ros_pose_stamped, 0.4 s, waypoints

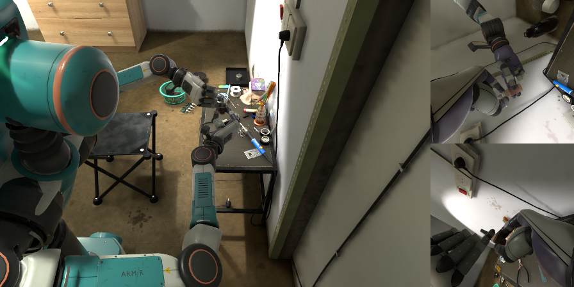R 492 419 626, -26 96 6, 96 26 -7, 12, tips 15 34 121, 23 61 123, 11 61 123, -8 29 72, -16 31 62. L 484 429 657, 92 16 -36, -18 98 -2, 0, tips 16 -41 120, 15 -68 122, 7 -33 70, -8 -29 64, -17 -31 56. Camera 486 -317 1223, -2 70 -72, 100 2 0
right_pose: {position: {x: 0.4916, y: 0.4188, z: 0.6255}, orientation: {x: -0.436, y: -0.528, z: -0.423, w: 0.593}}
right_gripper: {position: 0.0118}
right_thumb: {thumb_x: 0.0150, thumb_y: 0.0340, thumb_z: 0.1214}
right_index: {index_x: 0.0235, index_y: 0.0608, index_z: 0.1225}
right_middle: {middle_x: 0.0108, middle_y: 0.0609, middle_z: 0.1227}
right_ring: {ring_x: -0.0081, ring_y: 0.0293, ring_z: 0.0718}
right_little: {little_x: -0.0162, little_y: 0.0311, little_z: 0.0624}
left_pose: {position: {x: 0.4842, y: 0.4294, z: 0.6569}, orientation: {x: -0.081, y: 0.821, z: 0.045, w: 0.564}}
left_gripper: {position: 0.0000}
left_thumb: {thumb_x: 0.0160, thumb_y: -0.0411, thumb_z: 0.1204}
left_index: {index_x: 0.0149, index_y: -0.0684, index_z: 0.1224}
left_middle: {middle_x: 0.0069, middle_y: -0.0326, middle_z: 0.0698}
left_ring: {ring_x: -0.0079, ring_y: -0.0285, ring_z: 0.0644}
left_little: {little_x: -0.0170, little_y: -0.0310, little_z: 0.0564}

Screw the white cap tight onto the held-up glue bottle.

right_pose: {position: {x: 0.4910, y: 0.4185, z: 0.6261}, orientation: {x: -0.439, y: -0.532, z: -0.423, w: 0.587}}
right_gripper: {position: 0.0000}
right_thumb: {thumb_x: 0.0210, thumb_y: 0.0690, thumb_z: 0.1024}
right_index: {index_x: 0.0202, index_y: 0.0411, index_z: 0.1156}
right_middle: {middle_x: 0.0045, middle_y: 0.0409, middle_z: 0.1117}
right_ring: {ring_x: -0.0080, ring_y: 0.0276, ring_z: 0.0655}
right_little: {little_x: -0.0162, little_y: 0.0301, little_z: 0.0584}
left_pose: {position: {x: 0.4845, y: 0.4290, z: 0.6564}, orientation: {x: -0.075, y: 0.820, z: 0.041, w: 0.565}}
left_gripper: {position: 0.0005}
left_thumb: {thumb_x: 0.0194, thumb_y: -0.0712, thumb_z: 0.1033}
left_index: {index_x: 0.0216, index_y: -0.0325, index_z: 0.1087}
left_middle: {middle_x: 0.0068, middle_y: -0.0329, middle_z: 0.0699}
left_ring: {ring_x: -0.0081, ring_y: -0.0286, ring_z: 0.0628}
left_little: {little_x: -0.0159, little_y: -0.0311, little_z: 0.0572}
